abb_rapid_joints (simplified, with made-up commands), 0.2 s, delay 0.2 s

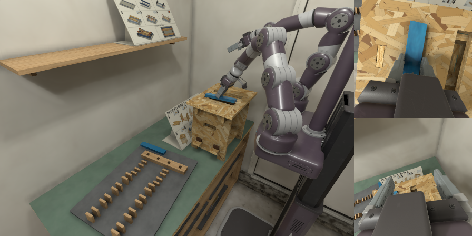R joints 12 -19 1 125 6 15 -7, 446 -263 1466, 83 -14 -53, -17 -99 0, 94. L joints -48 35 -5 100 145 -40 -109, 442 -118 1216, 43 7 -90, -3 -100 -9, 39. Torso joints 898. Base. Camera 26 868 1678, 52 -68 -52, -80 -60 0
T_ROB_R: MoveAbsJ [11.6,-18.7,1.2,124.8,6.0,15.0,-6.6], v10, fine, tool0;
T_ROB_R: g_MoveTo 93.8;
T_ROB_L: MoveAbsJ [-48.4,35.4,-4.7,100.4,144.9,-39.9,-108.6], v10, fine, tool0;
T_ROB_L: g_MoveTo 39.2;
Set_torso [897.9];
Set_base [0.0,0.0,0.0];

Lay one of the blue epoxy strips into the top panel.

T_ROB_R: MoveAbsJ [11.6,-18.7,1.2,124.8,5.9,15.0,-6.5], v10, fine, tool0;
T_ROB_L: MoveAbsJ [-48.0,35.8,-4.5,100.2,145.5,-38.3,-108.8], v20, fine, tool0;
T_ROB_L: g_MoveTo 29.2;
Set_base [0.1,0.0,0.0];
